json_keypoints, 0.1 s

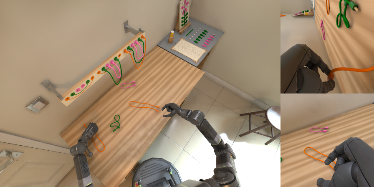R 465 -173 205, 13 70 -70, 98 -18 1, 18, tips 15 24 125, 15 70 126, 6 44 74, -10 40 66, -21 39 59. L 586 346 79, 73 16 -66, -29 95 -10, 1, tips 14 -35 124, 16 -58 126, 6 -44 68, -9 -40 60, -21 -39 54. Base. Camera 197 72 1100, 46 -14 -88, -33 -94 -2
{"right": {"points": [449.9, -257.0, 289.3, 446.9, -170.0, 204.6, 484.1, -176.7, 204.8], "thumb": [15.0, 24.0, 124.5], "index": [14.8, 70.1, 125.8], "middle": [6.2, 43.6, 73.7], "ring": [-9.8, 40.1, 65.8], "little": [-21.1, 39.4, 59.3]}, "left": {"points": [497.7, 326.8, 158.6, 582.7, 355.9, 78.4, 589.0, 335.7, 80.5], "thumb": [13.5, -34.6, 124.4], "index": [15.8, -58.1, 126.0], "middle": [6.2, -43.7, 67.6], "ring": [-9.5, -39.9, 60.0], "little": [-21.0, -39.4, 54.5]}, "base": [0.0, 0.0, 0.000]}

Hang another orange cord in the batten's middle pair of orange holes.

{"right": {"points": [450.3, -255.9, 288.4, 447.0, -168.8, 203.7, 484.7, -175.5, 204.0], "thumb": [15.2, 23.9, 124.0], "index": [14.8, 69.9, 125.5], "middle": [6.1, 43.8, 73.9], "ring": [-9.8, 40.5, 65.6], "little": [-20.9, 39.5, 59.3]}, "left": {"points": [452.5, 305.5, 183.8, 538.7, 327.1, 102.6, 544.0, 308.1, 105.6], "thumb": [16.6, -50.6, 119.0], "index": [18.9, -43.2, 120.5], "middle": [6.2, -43.7, 64.6], "ring": [-9.5, -40.0, 58.2], "little": [-21.0, -40.4, 52.5]}}
